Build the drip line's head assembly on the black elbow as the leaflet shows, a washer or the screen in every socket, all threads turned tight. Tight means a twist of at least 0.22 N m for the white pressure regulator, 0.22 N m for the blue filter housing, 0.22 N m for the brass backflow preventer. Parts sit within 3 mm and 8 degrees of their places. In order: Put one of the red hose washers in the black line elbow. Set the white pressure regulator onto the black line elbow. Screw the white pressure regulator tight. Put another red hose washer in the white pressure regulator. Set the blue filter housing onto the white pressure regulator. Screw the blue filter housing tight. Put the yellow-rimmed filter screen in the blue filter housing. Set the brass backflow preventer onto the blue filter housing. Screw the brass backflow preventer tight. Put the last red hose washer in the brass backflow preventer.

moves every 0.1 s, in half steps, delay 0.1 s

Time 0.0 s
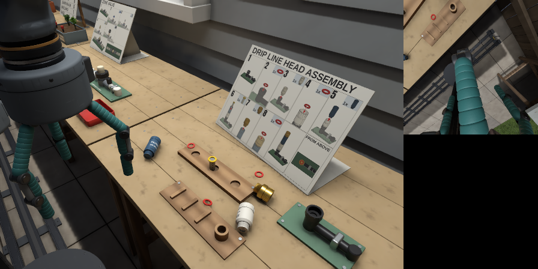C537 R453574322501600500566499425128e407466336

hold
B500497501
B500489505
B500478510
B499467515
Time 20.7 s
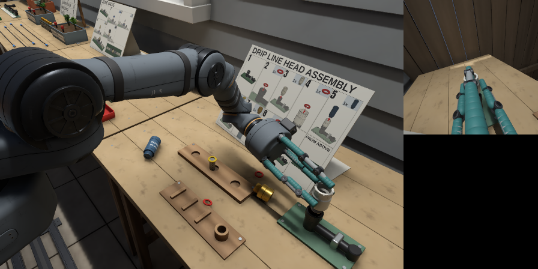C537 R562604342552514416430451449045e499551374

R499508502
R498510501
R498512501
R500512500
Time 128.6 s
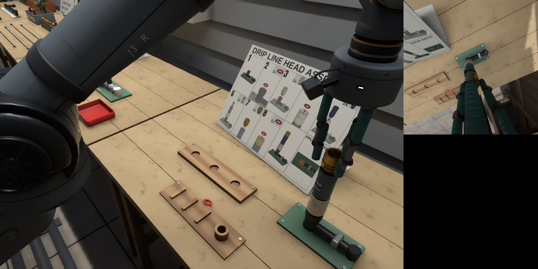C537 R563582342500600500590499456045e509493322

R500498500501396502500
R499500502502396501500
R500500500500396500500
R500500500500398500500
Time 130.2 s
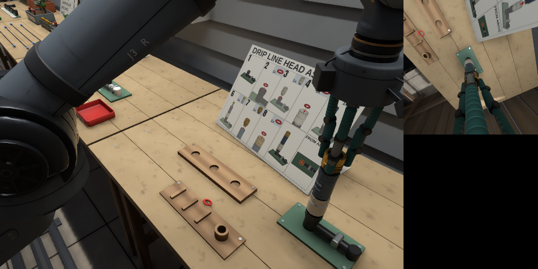C537 R563581341500600500557500582036e509494321

R500500500500564500500
R500500500500596500500e501502496
R500500500500604500500
R500500500500606500500
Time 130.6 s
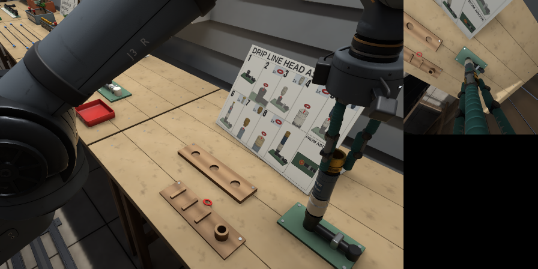C537 R563581341500600500590500544036e509494321

R500500500498606499500
R500500500498606499500
R500500500500606500500
R500500500500608500500
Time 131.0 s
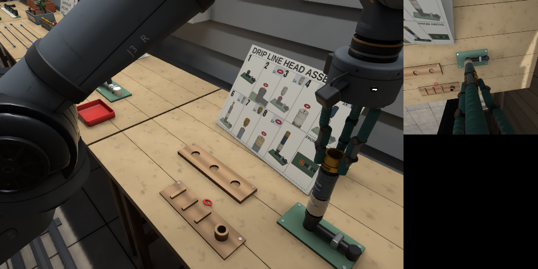C537 R563582341500600500595500468035e509493322

R500500500500606500500
R500500500500606500500e501502498
R500500500500604500500
R501500498500606500500
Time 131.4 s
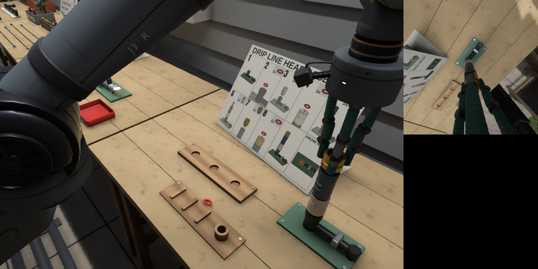C537 R563582341500600500543500410035e509492322

R500500500498606499500
R500500500498606499500
R500500500500606500500
R500500500500606500500
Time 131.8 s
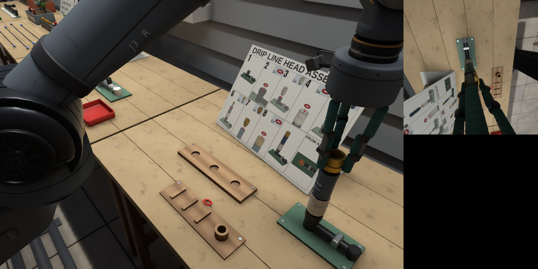C537 R563582341500600500466500406035e509492323

R500500500499606502500
R500500500499606502500e502502501
R500502500498604499500
R500502500498606499500
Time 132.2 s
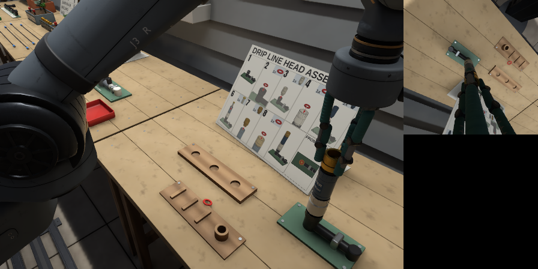C537 R563582341500600500409500458035e509491323

R500502500498606499500
R500502500498604501500
R500502500498606501500
R500502500498606499500
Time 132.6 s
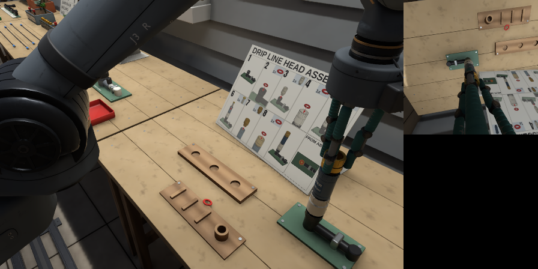C537 R563582341500600500406500534035e509491325

R500502500498606499500e500500500
R500502500498606501500
R500502500500606500500
R500500500500582500500
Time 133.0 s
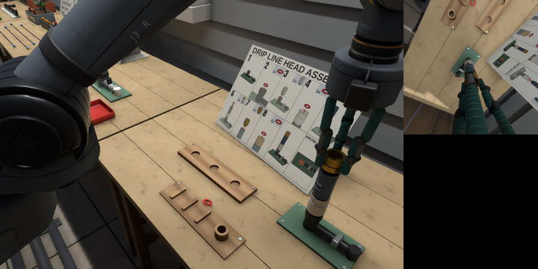C537 R563582341500600500459500591035e509490325

R500500500499540502500
hold
hold
R500500500500500500510
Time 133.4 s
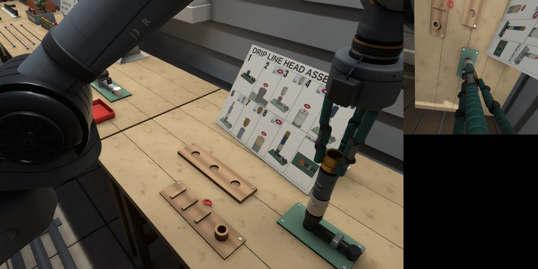C537 R563582341500600500485500599035e509490326

R500500500500500500509
hold
hold
R500500500500492500500
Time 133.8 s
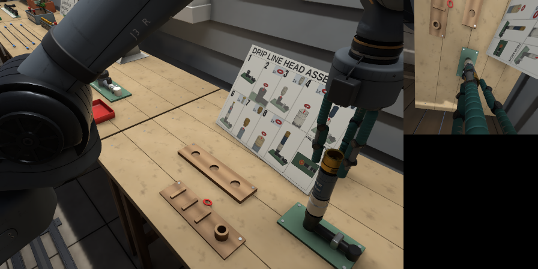C537 R563582341500600500485500599045e509490326

R500500500500456500500
R500500500500416500500
R500500500500398500500
R500502500500396500500
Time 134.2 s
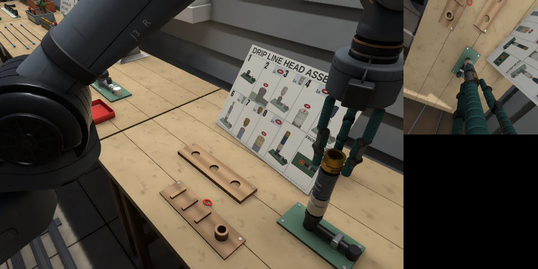C537 R563582341500600500446500584045e509490326

R498502499500394500500
R499500498502394501500
R500498500502394501500
R500500500502394501500
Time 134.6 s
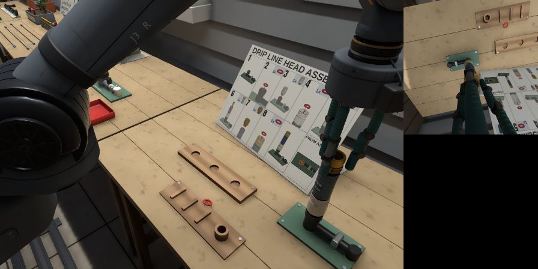C537 R563582341500600500402500521045e509490325

R500500500500394500500
R500500500500394500500e501508490
R502500501502396501500
R501500498502394501500
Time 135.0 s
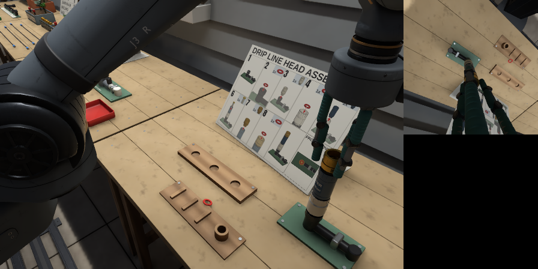C537 R563582341500600499416500445045e509491324

R500500500502394501500
R499500502500394500500
R499500502500396500500
R500500500502394501500
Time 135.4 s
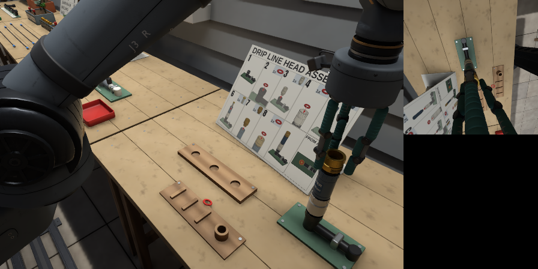C537 R563582341500600500480500402045e509492323

R501500498502394501500
R501500498500394500500
R499500502500394500500
R499500502500394500500
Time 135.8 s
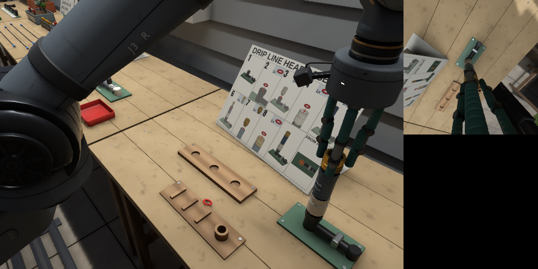C537 R563582341500600500556500417045e509492322

R500502500500396500500
R501500498500394500500e502510492
R501500498499394502500
R501500498502394501500
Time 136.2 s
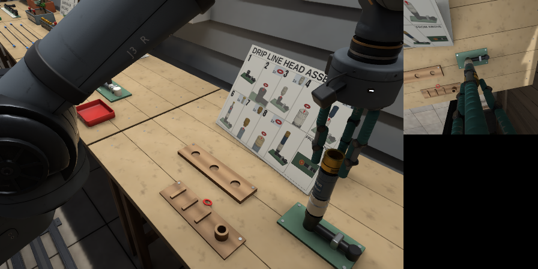C537 R563582341500600500598500481045e509493321

R499500502502396501500
R499500502500394500500
R500500500500394500500
R500500500500400500500
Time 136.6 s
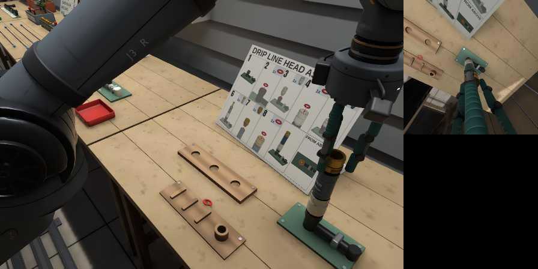C537 R563582341500600500583500556045e509494321

R500500500500438500500
R500500500500478500500
hold
R500500500500500500486
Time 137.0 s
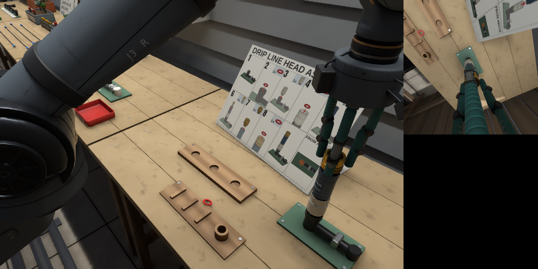C537 R563582341500600500556500583045e509494321

hold
hold
hold
hold
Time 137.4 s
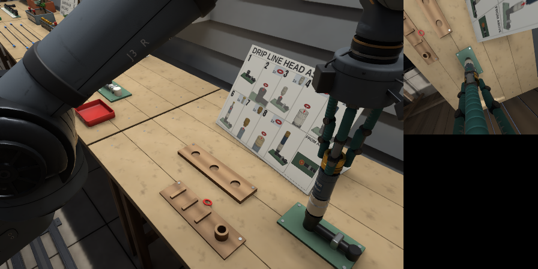C537 R563582341500600500556500583036e509494321

hold
R501500498500508500500
R501500498500544500500
R500500500500584500500
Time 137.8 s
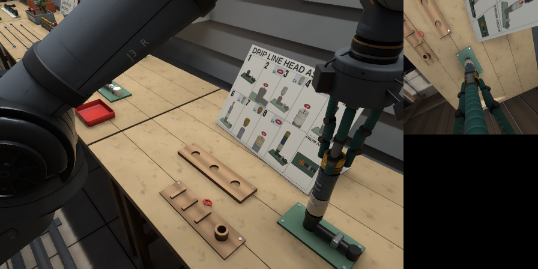C537 R563582341500600500561500580036e509494321

R500500500498604499500e498502499
R500500500498606499500
R501500498500606500500
R501500498500606500500
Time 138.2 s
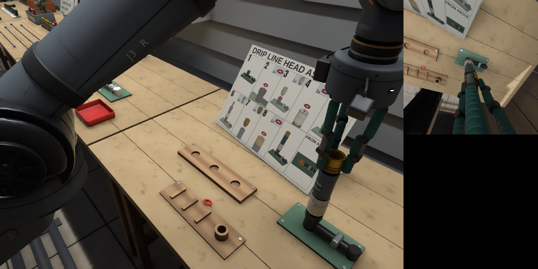C537 R563582341500600500599500517036e509494321

R501500498498606501500
R501500498499604502500
R500500500498604499500
R500500500498606499500
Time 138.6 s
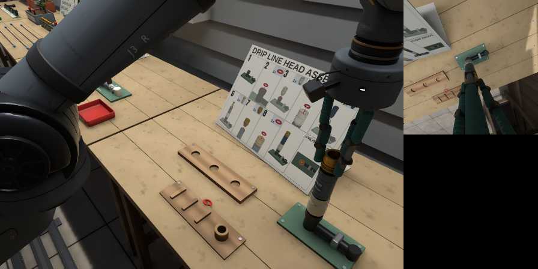C537 R563582341500600500581500442036e509493321

R501500498500606500500e501500498
R501500498500606500500
R501500498499606502500
R500500500498606501500
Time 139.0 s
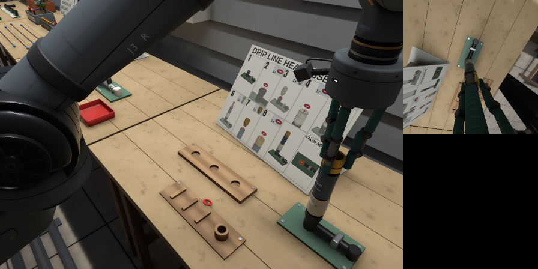C537 R563582341500600500516500401036e509492322

R500500500498606499500
R501500498500606500500
R501500498500606500500
R500500500498606499500e500502500
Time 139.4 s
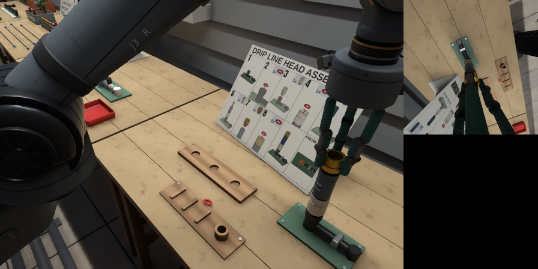C537 R563582341500600500441500419036e509492323

R500500500498606501500
R501500498500606500500
R500500500500606500500
R500500500500606500500
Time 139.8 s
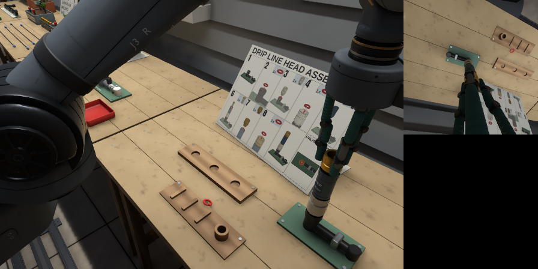C537 R563582341500600500401500485036e509491323

R500500500498606499500
R500500500498604499500
R500500500500606500500
R500500500498606499500
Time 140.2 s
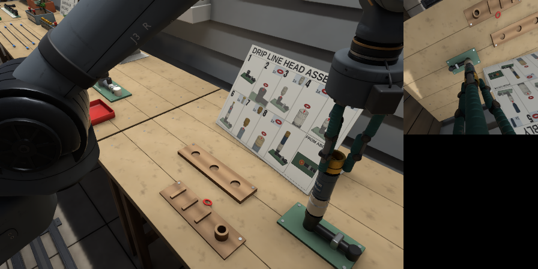C537 R563582341500600500420500560036e509490325

R500500500498606501500
R500500500499600502500
R500500500498562499500
R500500500498522499500
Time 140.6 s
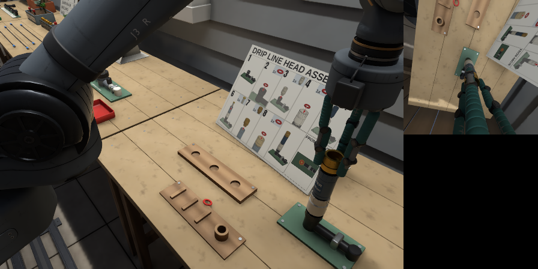C537 R563582341500600500481500598036e509490326

hold
hold
R500500500500500500510
R500500500500500500508
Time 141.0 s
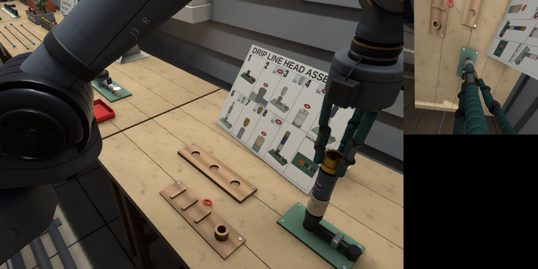C537 R563582341500600500485500599036e509490327

hold
hold
R500500500500492500500
R500500500500454500500
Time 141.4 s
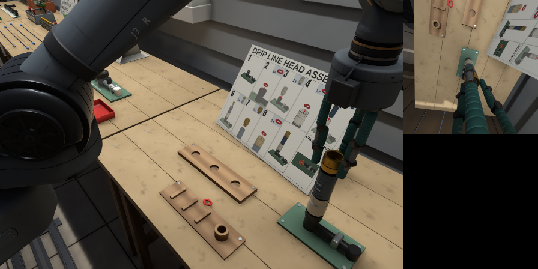C537 R563582341500600500484500599044e509490327

R500500500500412500500e503506488
R501500498500392500500
R501500498502390501500
R499500502502390501500
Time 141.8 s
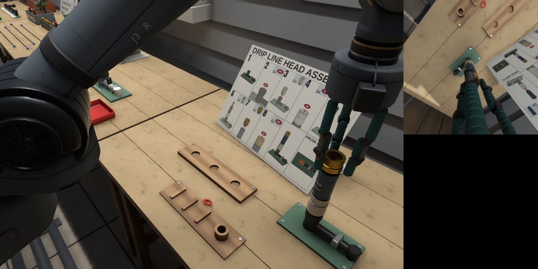C537 R563582341500600500428500570044e509490325

R499502502500390500500
R500500500500388500500
R501500498502388501500
R501500498502390501500
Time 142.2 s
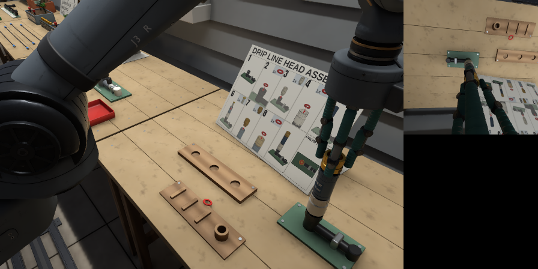C537 R563582341500600500400500494044e509491325

R500500500502390501500
R499500502500390500500
R500500500500390500500
R500500500502388501500e501506490
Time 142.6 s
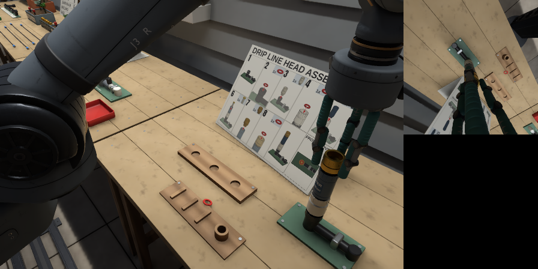C537 R563582341500600499436500423044e509492324

R500500500502388501500
R501500498502390501500
R500500500500390500500
R499500502500390500500
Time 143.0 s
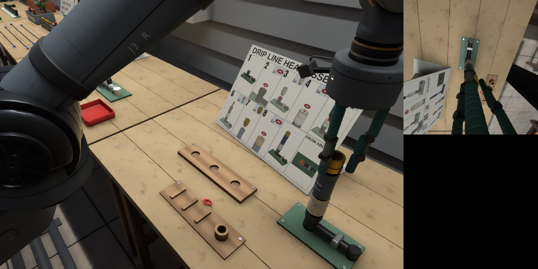C537 R563582341500600500514500401044e509492322

R499500502500388500500
R501500498501390502500
R501500498501388502500
R501500498500388500500e500508492
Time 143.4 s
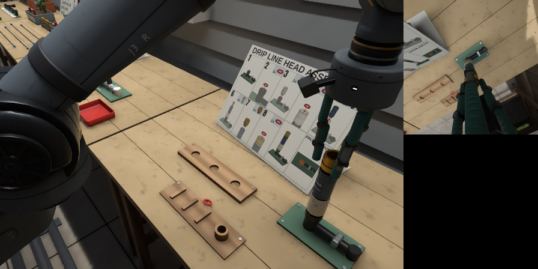C537 R563582341500600500583500444044e509493322

R498500499500390500500
R498500499500390500500
R502500501502390501500
R501502502502388501500
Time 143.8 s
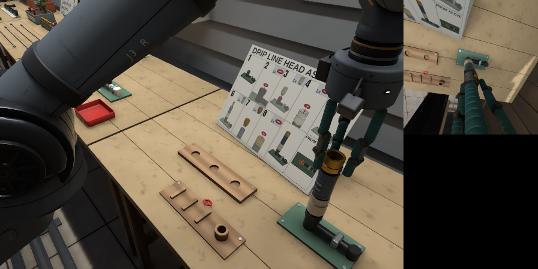C537 R563582341500600500597500524044e509494321

R500500500500390500500
R498500499500388500500
R500500500500398500500
R500500500500436500500
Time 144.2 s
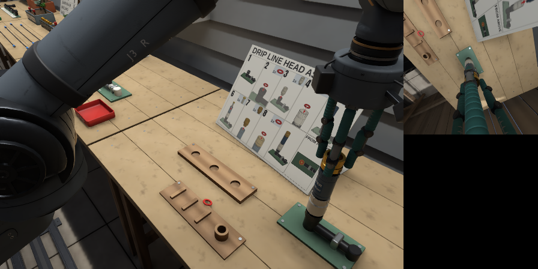C537 R562582341500600500549500587044e510494321

hold
R500500500500496500500
R500500500500500500487
hold
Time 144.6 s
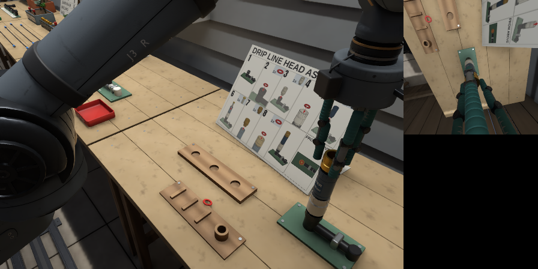C537 R563582341500600500531500595044e509494321

hold
hold
hold
hold
